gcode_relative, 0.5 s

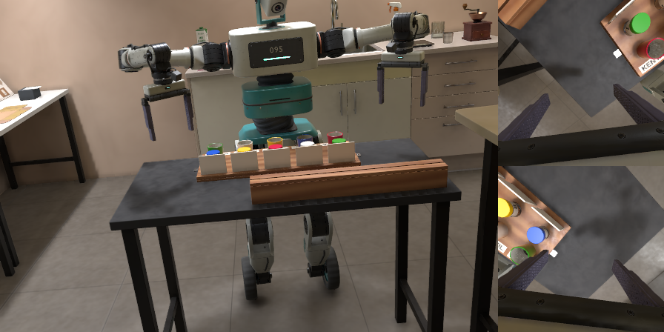R 401 -399 183, 0 0 -100, 47 -88 0, 128. L 396 384 193, -1 -1 -100, -60 -80 1, 128. Base. Camera 1979 -220 642, -93 4 -36, 8 99 -10

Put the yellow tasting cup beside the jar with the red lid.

T1 G91 G1 X0.0 Y0.0 Z0.0 A0.0 B0.0 C0.0 S128.0
T2 G91 G1 X3.0 Y13.8 Z-8.0 A0.0 B0.0 C0.0 S128.0
